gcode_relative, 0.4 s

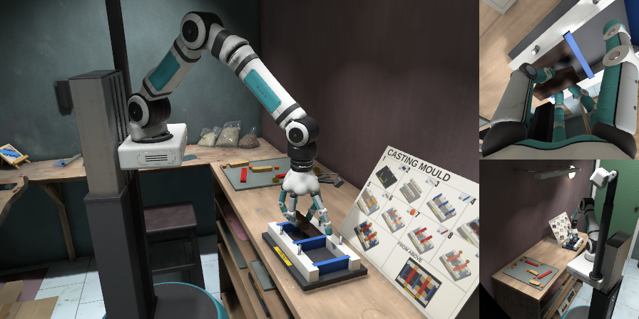R 512 -358 95, 0 1 -100, -97 -26 -1, 33, tips 0 -24 147, 95 -31 142, 14 20 146, -14 20 147, -95 -31 142. Base. Camera 295 -1234 584, 6 94 -33, 100 -7 -3

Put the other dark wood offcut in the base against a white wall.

G91 G1 X-3.2 Y-11.0 Z-8.7 A0.0 B0.4 C-0.2 S18.8
